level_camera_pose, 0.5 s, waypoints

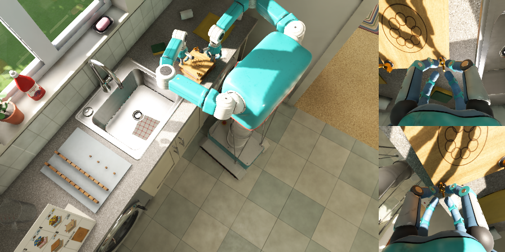R 113 1328 959, -2 100 0, 31 0 95, 20, tips 0 -17 122, 17 0 123, 0 16 122, -18 0 123. L -79 1328 939, 1 100 1, 3 1 -100, 22, tips 0 18 123, 17 0 123, 0 -18 123, -17 0 123. Base. Camera 1438, -2 93 35, 100 3 0
R528832490498600500531500595020t500500500i500500500m500500500r500500500 L480832485501600501503501400022t500500500i500500500m500500500r500500500 B500500500

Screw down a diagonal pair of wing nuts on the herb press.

R528832490499600500426499567022t500500501i501500500m500501500 L480832485499600501562501421022i501500500 B500500501
